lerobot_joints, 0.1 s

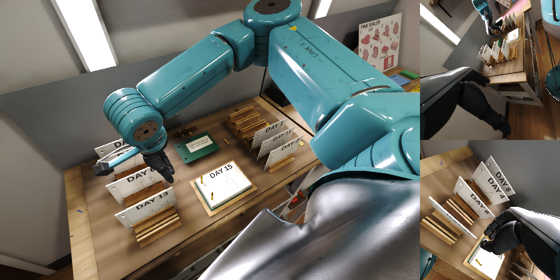R joints 105 34 -108 122 77 -88 99, 379 -150 975, -41 -10 -91, 89 -26 -38, 14, tips 15 32 124, 21 61 125, 4 61 125. L joints 60 94 -52 124 114 -59 -36, 361 330 1055, 0 0 -100, -49 87 0, 96, tips 15 12 123, 21 -106 124, 4 -106 125. Torso joints 335. Base. Head -42 48. Camera 117 -53 1390, 50 -45 -74, -67 -74 0
{"right_j1.pos": 105.0, "right_j2.pos": 33.8, "right_j3.pos": -108.1, "right_j4.pos": 122.0, "right_j5.pos": 77.0, "right_j6.pos": -88.3, "right_j7.pos": 99.3, "right_grip.pos": 14, "right_thumb_x.pos": 15.3, "right_thumb_y.pos": 32.5, "right_thumb_z.pos": 124.3, "right_index_x.pos": 20.8, "right_index_y.pos": 61.1, "right_index_z.pos": 125.3, "right_middle_x.pos": 4.0, "right_middle_y.pos": 61.1, "right_middle_z.pos": 125.5, "left_j1.pos": 59.6, "left_j2.pos": 94.5, "left_j3.pos": -51.9, "left_j4.pos": 123.6, "left_j5.pos": 113.9, "left_j6.pos": -58.7, "left_j7.pos": -36.3, "left_grip.pos": 100, "left_thumb_x.pos": 15.2, "left_thumb_y.pos": 12.0, "left_thumb_z.pos": 123.1, "left_index_x.pos": 21.2, "left_index_y.pos": -105.7, "left_index_z.pos": 124.2, "left_middle_x.pos": 4.1, "left_middle_y.pos": -106.2, "left_middle_z.pos": 125.3, "t1.pos": 334.9, "forward.pos": 0.0, "left.pos": 0.0, "turn_left.pos": 0.0, "pan.pos": -42.3, "tilt.pos": 47.6}

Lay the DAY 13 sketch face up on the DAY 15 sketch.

{"right_j1.pos": 104.5, "right_j2.pos": 22.0, "right_j3.pos": -110.5, "right_j4.pos": 124.4, "right_j5.pos": 66.7, "right_j6.pos": -91.5, "right_j7.pos": 113.7, "right_grip.pos": 14, "right_thumb_x.pos": 15.4, "right_thumb_y.pos": 32.4, "right_thumb_z.pos": 124.3, "right_index_x.pos": 20.8, "right_index_y.pos": 61.2, "right_index_z.pos": 125.3, "right_middle_x.pos": 3.3, "right_middle_y.pos": 60.7, "right_middle_z.pos": 124.9, "left_j1.pos": 59.6, "left_j2.pos": 94.5, "left_j3.pos": -51.9, "left_j4.pos": 123.7, "left_j5.pos": 114.0, "left_j6.pos": -58.7, "left_j7.pos": -36.3, "left_grip.pos": 100, "left_thumb_x.pos": 15.2, "left_thumb_y.pos": 12.0, "left_thumb_z.pos": 123.1, "left_index_x.pos": 21.2, "left_index_y.pos": -105.7, "left_index_z.pos": 124.2, "left_middle_x.pos": 4.1, "left_middle_y.pos": -106.2, "left_middle_z.pos": 125.3, "t1.pos": 334.6, "forward.pos": 0.0, "left.pos": 0.0, "turn_left.pos": 0.0, "pan.pos": -42.3, "tilt.pos": 47.6}
